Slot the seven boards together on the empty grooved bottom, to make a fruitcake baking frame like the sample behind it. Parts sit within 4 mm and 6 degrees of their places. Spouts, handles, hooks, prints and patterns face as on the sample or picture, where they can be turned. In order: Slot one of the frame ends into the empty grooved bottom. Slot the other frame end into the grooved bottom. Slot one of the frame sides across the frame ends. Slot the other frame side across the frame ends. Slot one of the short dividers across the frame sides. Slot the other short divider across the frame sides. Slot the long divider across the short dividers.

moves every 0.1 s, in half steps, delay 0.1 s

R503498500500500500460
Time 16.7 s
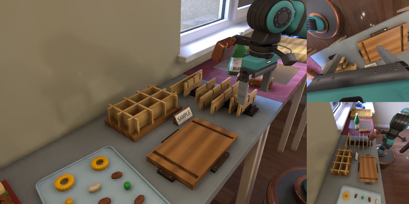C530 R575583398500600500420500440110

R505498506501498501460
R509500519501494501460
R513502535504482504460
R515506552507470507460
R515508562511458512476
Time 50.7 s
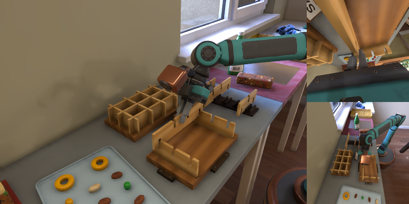C530 R520607402461581457574500433008

R503514500
R504514499
R504512499
R503512500
R503512500
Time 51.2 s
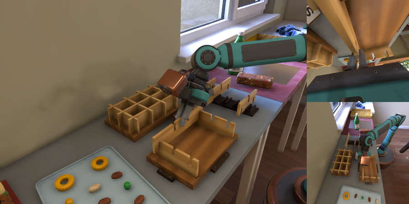C530 R520611402461581457574500433008

R503512500
R503512500
R503512500
R503512500
R503512500
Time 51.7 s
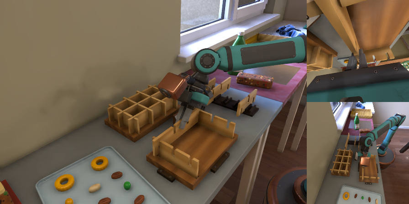C530 R520613402461581457574500433008

R503512500
R503512497
R503510497
hold
hold
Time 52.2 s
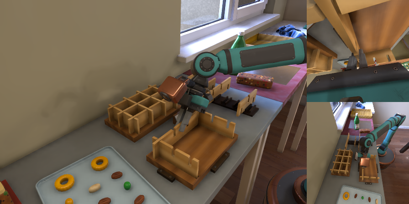C530 R520616402461581457574500433008

hold
R501502499500500500519
R501500499
R501496499
R503488500
R503478500
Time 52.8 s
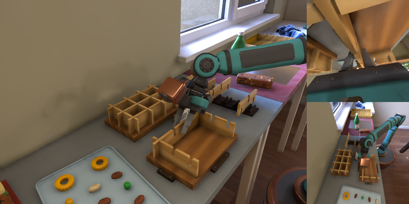C530 R520617401461581457574500433027

R504466502
R506444503
R509424510
R524418532
R543424559
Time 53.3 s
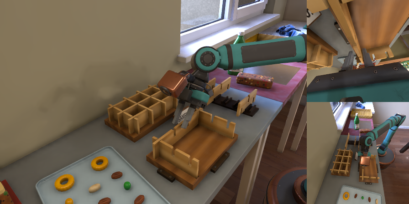C530 R520610402461581457574500433027

R562442586
R576460607
R582478617
R585488623
R586494624
